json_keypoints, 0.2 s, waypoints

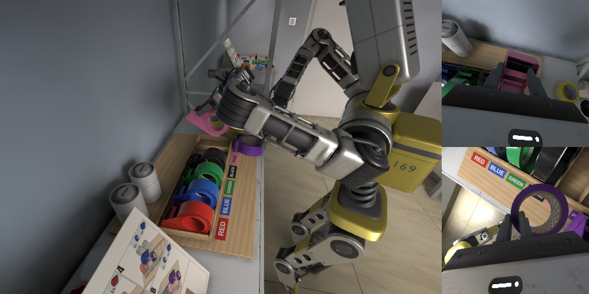R 334 86 165, 11 47 -88, 93 -37 -8, 17. L 584 120 255, 68 31 -66, 41 -91 -1, 50. Base. Camera 115 680 605, 45 -67 -59, -83 -56 1
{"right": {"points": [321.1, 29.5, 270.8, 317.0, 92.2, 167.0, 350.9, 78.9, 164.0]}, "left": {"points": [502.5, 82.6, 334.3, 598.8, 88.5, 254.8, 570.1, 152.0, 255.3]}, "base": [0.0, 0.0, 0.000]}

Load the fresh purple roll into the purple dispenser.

{"right": {"points": [316.6, -6.1, 306.3, 319.5, 61.4, 206.7, 337.9, 54.1, 204.3]}, "left": {"points": [501.4, 83.0, 336.6, 593.5, 96.7, 256.8, 573.2, 142.4, 256.9]}}
